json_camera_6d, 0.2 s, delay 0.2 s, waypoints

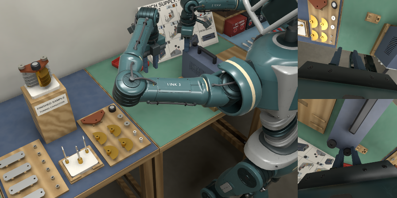R 171 -234 1461, 4 73 68, -19 67 -72, 22. L 6 -121 1225, 4 74 67, 82 -41 40, 34. Base. Camera 1001, -4 -74 -67
{"right": {"position": [0.171, -0.234, 1.461], "rotation": [0.981, 0.103, -0.164, -0.190, 0.671, -0.717], "gripper": 0.022}, "left": {"position": [0.006, -0.121, 1.225], "rotation": [-0.568, -0.533, 0.627, 0.822, -0.406, 0.400], "gripper": 0.034}, "base": [0.000, 0.000, 0.000]}

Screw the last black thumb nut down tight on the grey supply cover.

{"right": {"position": [0.170, -0.234, 1.461], "rotation": [0.962, 0.158, -0.224, -0.272, 0.660, -0.700], "gripper": 0.017}, "left": {"position": [0.006, -0.120, 1.225], "rotation": [-0.569, -0.531, 0.628, 0.821, -0.412, 0.395], "gripper": 0.034}, "base": [-0.001, 0.000, 0.000]}
